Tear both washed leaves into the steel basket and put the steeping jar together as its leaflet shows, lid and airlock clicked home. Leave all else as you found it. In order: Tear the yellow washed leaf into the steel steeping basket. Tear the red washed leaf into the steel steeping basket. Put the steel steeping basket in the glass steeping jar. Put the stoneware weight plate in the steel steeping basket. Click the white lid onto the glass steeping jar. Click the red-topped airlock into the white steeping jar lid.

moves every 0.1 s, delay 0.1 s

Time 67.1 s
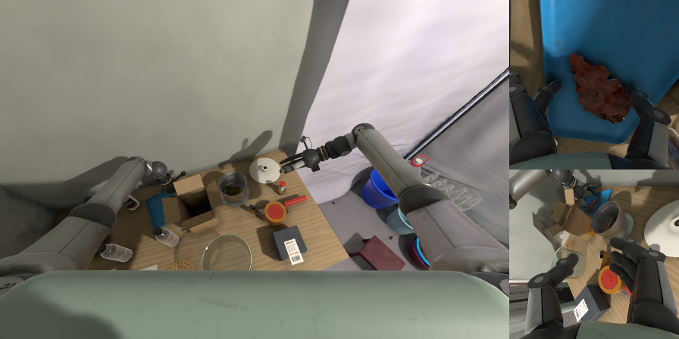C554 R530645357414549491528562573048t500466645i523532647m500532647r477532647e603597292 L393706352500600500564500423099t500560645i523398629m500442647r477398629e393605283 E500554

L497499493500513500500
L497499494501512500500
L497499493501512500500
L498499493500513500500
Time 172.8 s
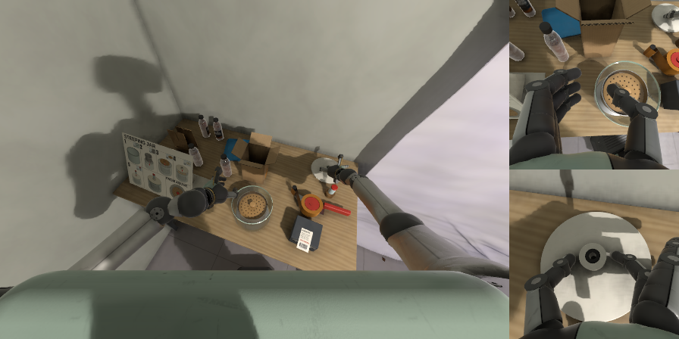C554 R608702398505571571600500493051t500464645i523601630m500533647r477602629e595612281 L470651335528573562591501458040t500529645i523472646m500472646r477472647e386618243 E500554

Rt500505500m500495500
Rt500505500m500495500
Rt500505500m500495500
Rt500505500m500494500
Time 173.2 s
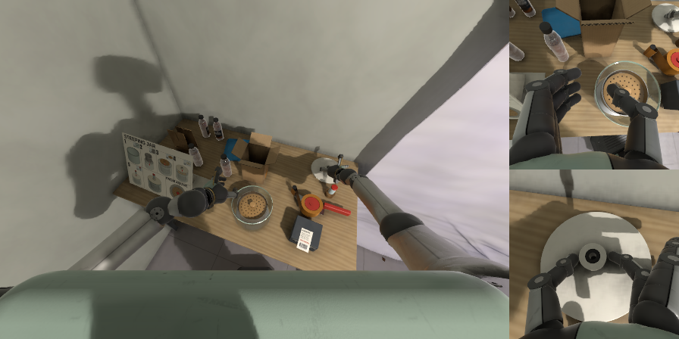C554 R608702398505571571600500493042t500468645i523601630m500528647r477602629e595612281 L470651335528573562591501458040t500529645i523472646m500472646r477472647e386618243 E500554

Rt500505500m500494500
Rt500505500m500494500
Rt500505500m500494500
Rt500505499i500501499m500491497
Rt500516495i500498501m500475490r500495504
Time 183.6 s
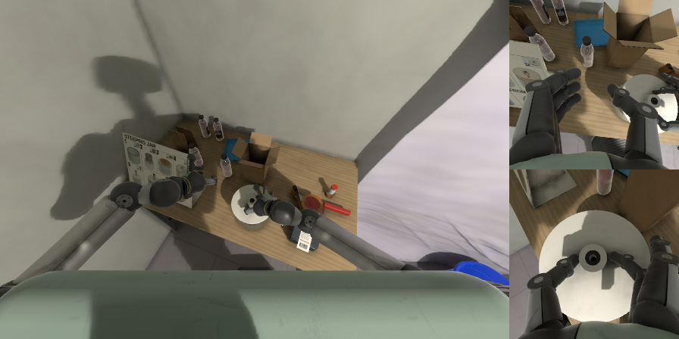C554 R496671331457574551575498566054t500463645i523593637m500535647r477600632e596625252 L450640342520570569596500472040t500529645i523472646m500472646r477472647e377609243 E500554

Rt500489500i500511492
R501500498t500492500i500507494m500499500
R502494496i500504497r500502498
R505487495t500498500i500502498
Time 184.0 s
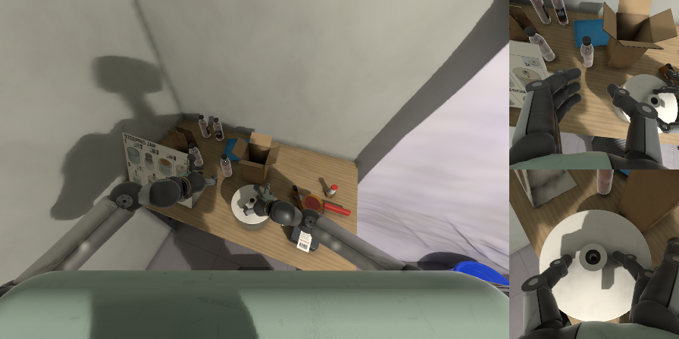C554 R496671330457575551575498566062t500455645i523601630m500535647r477599633e596624252 L450640342520570569596500472040t500529645i523472646m500472646r477472647e377609243 E500554

R510482495500501500500t500504500
R517482496500503500500t500505500
R529487500500506499500t500505500e518490495
R540494504500508499500t500505500e523487493
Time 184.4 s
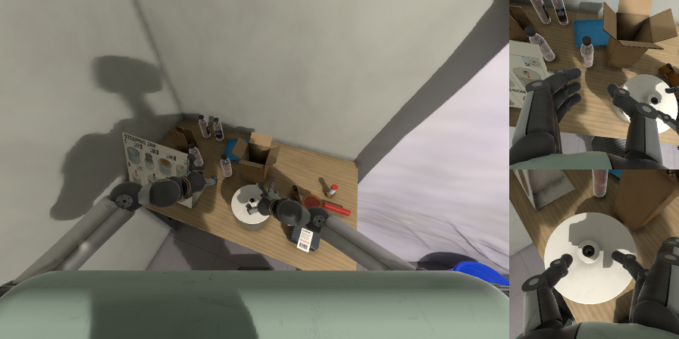C554 R506664330461575554579497561058t500459645i523599633m500535647r477599632e602622249 L450640342520570569596500472040t500529645i523472646m500472646r477472647e377609243 E500554

R547499507500510500500t500505500e526485489
R550502508500511500500t500505500e526483487
R552504508500512499500t500504500i500503497m500492499e525481486
R551506508501512499500t500508499i500501500m500485497r500499500e524480486
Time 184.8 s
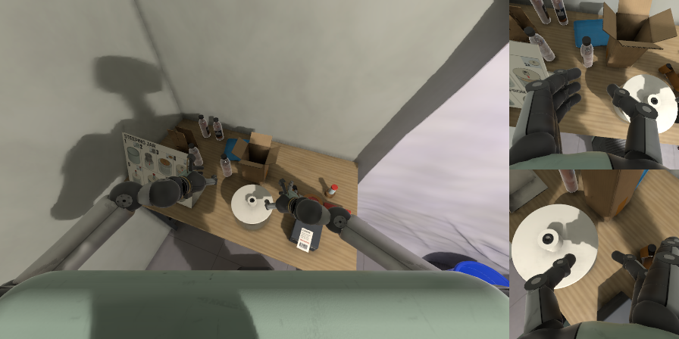C554 R528665333471575559588497547050t500463645i523598633m500531646r477599632e613614244 L450640342520570569596500472040t500529645i523472646m500472646r477472647e377609243 E500554

R551508507501512500500t500501500i500504496m500499500r500504497e522481486
R551510507502512500500i500504496m500506500e520482487
R550511508502511500500i500504496m500509501r500507494
R550512508502511500500r500504496 L500499499
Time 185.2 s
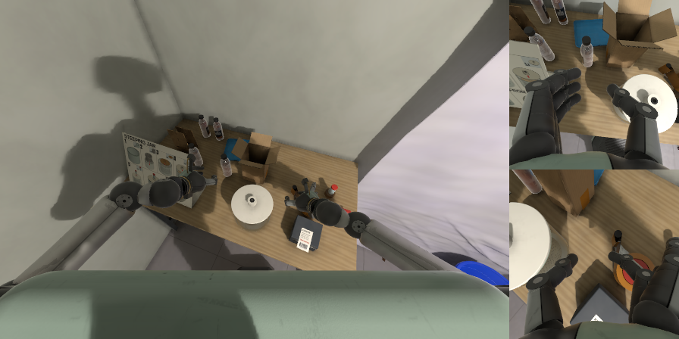C554 R547668337480574564594497533050t500465645i523601630m500532646r477600631e622606238 L450639342520570569596500472040t500529645i523472646m500472646r477472647e377609243 E500554

R549512508503511501500
R549512507503512501500
R549512507503511500500e509488493
R550512507504511500500e508489495
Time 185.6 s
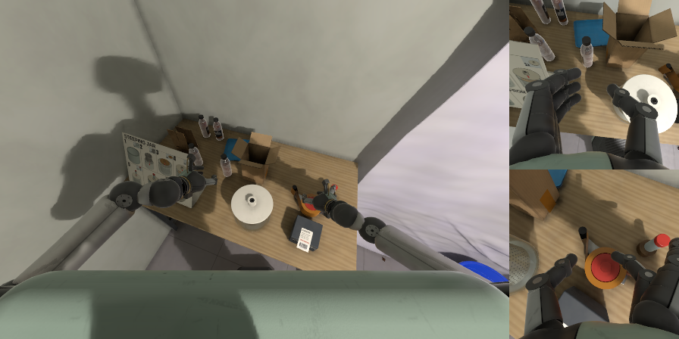C554 R572675342492571570599497515052t500464645i523602629m500534646r477602629e627600234 L450639342520570569596500472040t500529645i523472646m500472646r477472647e377609243 E500554

R549512507504511501500
R549511508504511501500
R547510507504510501500
R543508506504509501500
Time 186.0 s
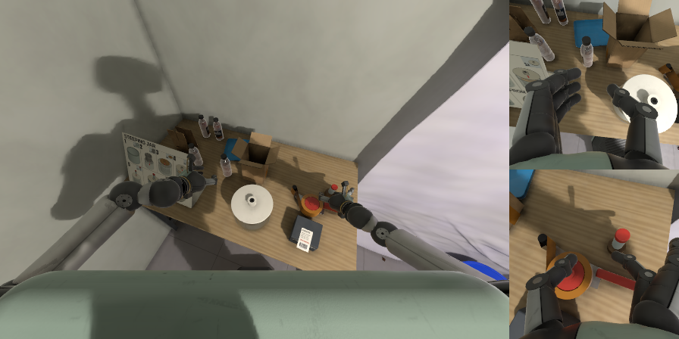C554 R593679345501566575600499499052t500464645i523602629m500534646r477603629e628597232 L450639342520570569596500472040t500529645i523472646m500472646r477472647e376609243 E500554

R532506504503507501500
R519503503502505501500e500499501
R509501500
hold
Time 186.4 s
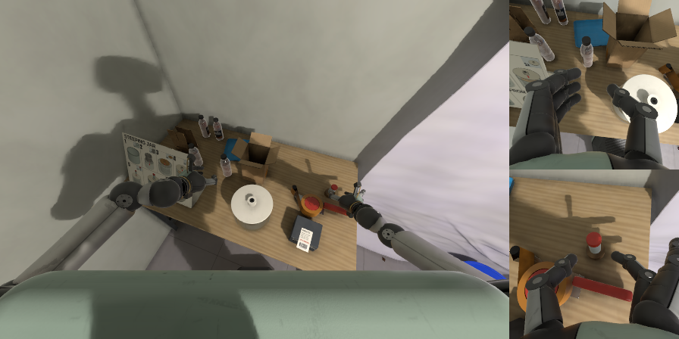C554 R601681347505565576600500493052t500464645i523602629m500534646r477603629e629597231 L450640342520570569596500472040t500529645i523472646m500472646r477472647e376609243 E500554

hold
hold
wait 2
R498499500
hold
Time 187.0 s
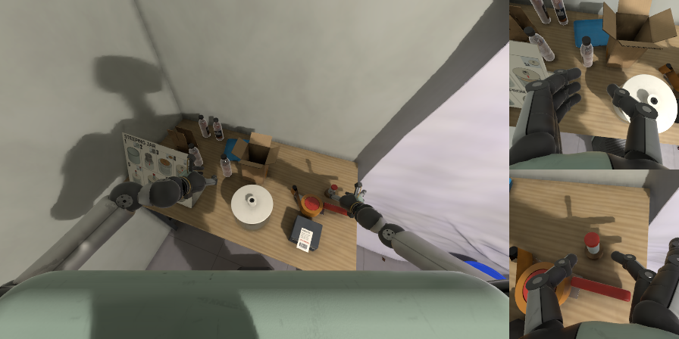C554 R601681347505565576600500493052t500464645i523602629m500534646r477603629e629597231 L450640342520570569596500472040t500529645i523472646m500472646r477472647e376609243 E500554

hold
hold
R499505504
R499510510
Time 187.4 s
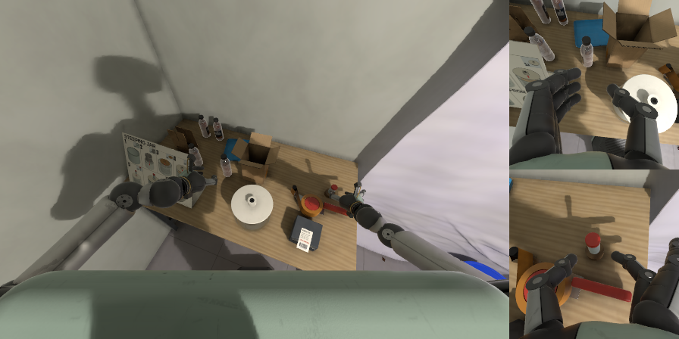C554 R600683348505565576600500493052t500464645i523602629m500534646r477603629e628598232 L450640342520570569596500472040t500529645i523472646m500472646r477472647e376609243 E500554

R499514514
R499515516
R499515515
R500514513
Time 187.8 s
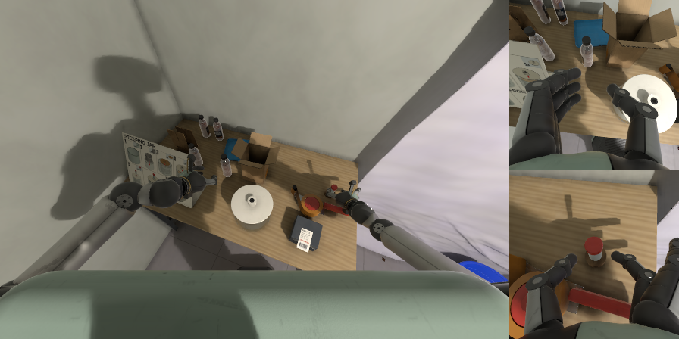C554 R600689355505565576600500493052t500464645i523602629m500534646r477603629e622605236 L450640342520570569596500472040t500529645i523472646m500472646r477472647e376609243 E500554

R500512511
R500509509
R500505505
R500501501
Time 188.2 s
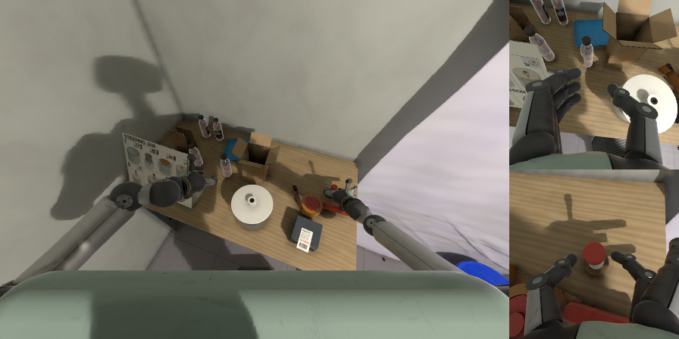C554 R601693359505565576600500493052t500464645i523602629m500534646r477603629e619609239 L450640342520570569596500472040t500529645i523472646m500472646r477472647e376609243 E500554

hold
Rt500501500m500499500
Rt500505500m500495500
hold
Rm500495500
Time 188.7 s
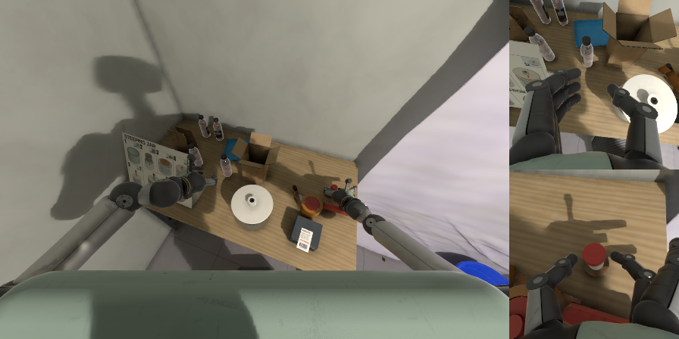C554 R601693359505565576600500493045t500468645i523602629m500530646r477603629e619609240 L450640342520570569596500472040t500529645i523472646m500472646r477472647e376609243 E500554

Rt500505500m500495500
Rt500505500m500495500
Rm500495500
Rt500505500m500496500
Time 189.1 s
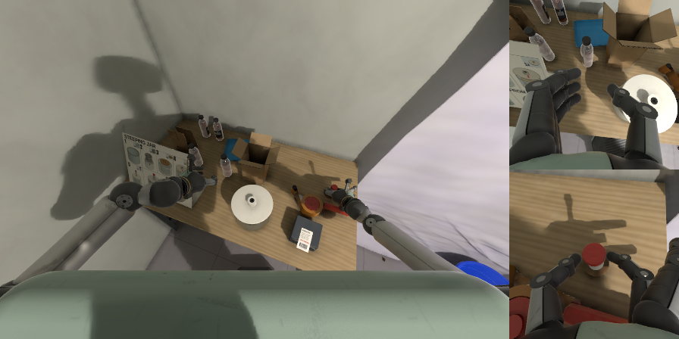C554 R601693359505565576600500493036t500472645i523602629m500525646r477603629e619609240 L450640342520570569596500472040t500529645i523472646m500472646r477472647e376609243 E500554

Rt500505500m500496500
Rm500496500
Rt500504500m500496500
Rt500504500m500495500
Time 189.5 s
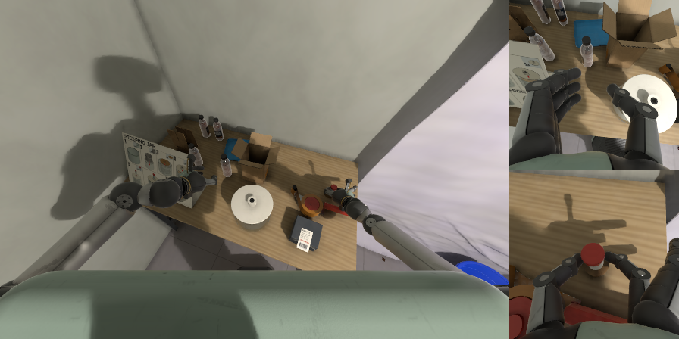C554 R601693359505565576600500493028t500476645i523602629m500522647r477603629e619609240 L450640342520570569596500472040t500529645i523472646m500472646r477472647e376609243 E500554

Rt500505499i500499501m500492498r500499501
Rt500515494i500497503m500477490r500496503
Rt500524489i500495504m500463480r500494505
Rt500527488i500494505m500461478r500494505
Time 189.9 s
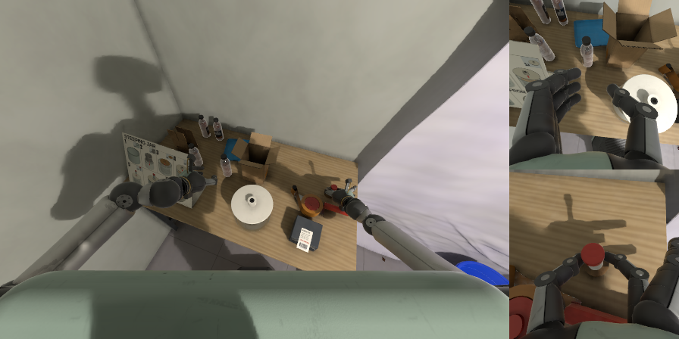C554 R601693359505565576600500493023t500479644i523599632m500520646r477599632e619609240 L450640342520570569596500472040t500529645i523472646m500472646r477472647e376609243 E500554

Rt500527488i500494505m500461478r500494505
Rt500526488i500494505r500494505
Ri500493505r500493505
Ri500493504r500493504
